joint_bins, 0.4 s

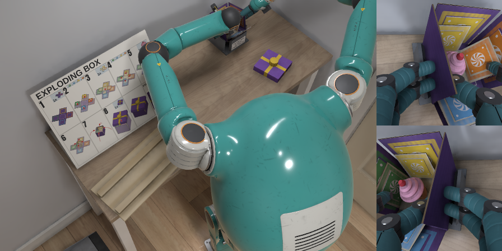R joints 120 73 -105 85 129 -39 87, 655 -200 883, 33 48 -81, 46 -83 -31, 3, tips 0 -8 145, 12 13 146, -12 12 146. L joints 113 28 -76 83 -124 71 9, 622 -109 881, 56 -19 -80, 12 -94 31, 0, tips 0 5 144, 12 -12 145, -12 -11 145. Torso joints 388. Base. Camera -392 416 2021, 49 -19 -85, -36 -93 0

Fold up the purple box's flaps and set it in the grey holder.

127 128 129 128 128 130 127 0 128 122 133 128 132 131 128 133 130 128 128 128 128 128 128 128 0 128 128 128 128 128 128 128 127 129 128 128 128 128
